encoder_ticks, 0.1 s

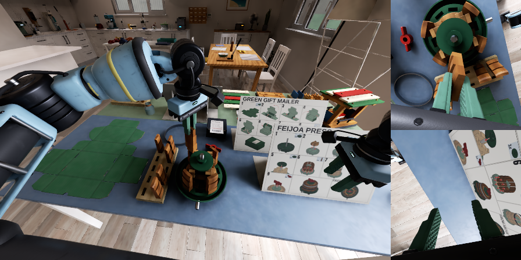R joints 123 74 -96 118 -87 91 -34, 419 -375 220, 0 -1 -100, 98 -22 0, 48. L joints 121 21 -81 91 -83 101 -54, 498 66 302, 0 0 -100, -81 58 0, 13. Torso joints 431. Base. Camera 183 10 587, 73 9 -67, 12 -99 0
3449,2889,952,3387,1058,3087,1662,48,3420,2286,1126,3089,1101,3197,1434,13,431,0,0,2048

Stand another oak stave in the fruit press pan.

3448,2889,952,3386,1058,3086,1662,48,3455,2188,1122,2913,1103,3213,1605,0,431,0,0,2048
